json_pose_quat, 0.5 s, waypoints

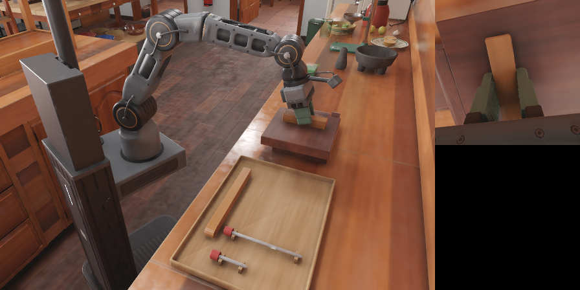R 324 -489 194, 14 -33 -93, -92 -39 0, 25. Base. Camera -381 -911 643, 55 61 -57, 74 -67 -1
{"arm": {"position": [0.324, -0.489, 0.194], "rotation": [0.101, 0.820, -0.544, 0.150], "gripper": 0.025}, "base": [0.000, 0.000, 0.000]}

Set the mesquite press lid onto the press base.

{"arm": {"position": [0.497, -0.410, 0.197], "rotation": [0.108, 0.820, -0.539, 0.159], "gripper": 0.000}}
